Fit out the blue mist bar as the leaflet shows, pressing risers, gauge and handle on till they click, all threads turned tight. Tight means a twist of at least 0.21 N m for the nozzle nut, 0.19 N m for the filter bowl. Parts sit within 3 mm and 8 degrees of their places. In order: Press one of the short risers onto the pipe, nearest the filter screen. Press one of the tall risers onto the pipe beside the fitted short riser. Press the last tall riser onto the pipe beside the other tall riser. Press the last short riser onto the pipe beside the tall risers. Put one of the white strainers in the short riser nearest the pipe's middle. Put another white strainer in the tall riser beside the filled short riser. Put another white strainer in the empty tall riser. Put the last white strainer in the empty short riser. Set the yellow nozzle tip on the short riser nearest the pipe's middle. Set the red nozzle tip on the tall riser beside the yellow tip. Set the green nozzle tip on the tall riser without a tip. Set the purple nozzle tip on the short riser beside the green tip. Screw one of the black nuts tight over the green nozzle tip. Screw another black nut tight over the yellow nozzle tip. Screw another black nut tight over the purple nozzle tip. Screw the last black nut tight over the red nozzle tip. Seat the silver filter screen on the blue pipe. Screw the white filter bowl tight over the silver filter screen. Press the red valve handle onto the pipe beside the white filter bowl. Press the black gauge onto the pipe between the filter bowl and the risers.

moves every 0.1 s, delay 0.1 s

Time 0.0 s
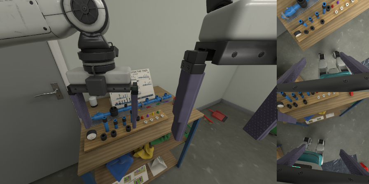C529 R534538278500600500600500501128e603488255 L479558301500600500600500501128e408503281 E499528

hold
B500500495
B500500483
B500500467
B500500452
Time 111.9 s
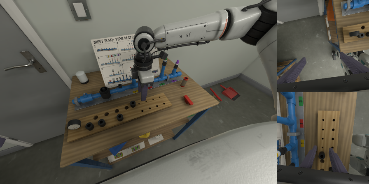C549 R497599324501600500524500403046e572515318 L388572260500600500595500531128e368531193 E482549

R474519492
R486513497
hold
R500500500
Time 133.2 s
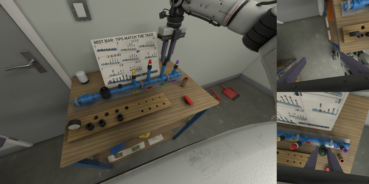C549 R539575376500600500597500523031e583518316 L388573260500600500595500531128e368531193 E482549

R501500500500546500500
R501500500500550500500
R500500500500551500500
R500500500500551500500e499495499
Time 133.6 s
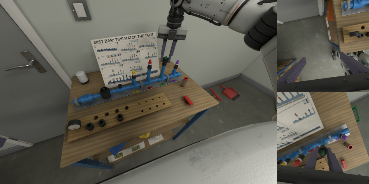C549 R539575376500600500587500451031e583518316 L388573260500600500595500531128e368531193 E482549

R500500500500551500500
R500500500500552500500
R500500500500552500500
R500500500500551500500
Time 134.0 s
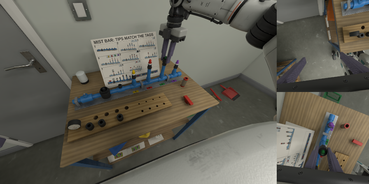C549 R539575376500600500535500406031e583516315 L388573260500600500595500531128e367531193 E482549

R500500500500551500500
R500500501500551500500e499495499
R500500501500551500500
R501500500500552500500
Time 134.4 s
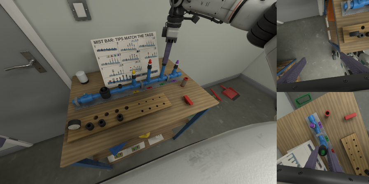C549 R539575376500600500449500414031e583515315 L388573260500600500595500531128e367531193 E482549

R501500500500552500500
R500500501500551500500
R500500501500551500500
R500500501500551500500e499495498
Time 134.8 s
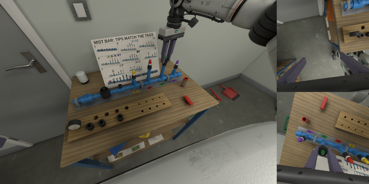C549 R539575376500600500406500466031e583514315 L388573260500600500595500531128e368531193 E482549

R501500501500551500500
R501500501500552500500
R501500501500552500500
R501500501500551500500
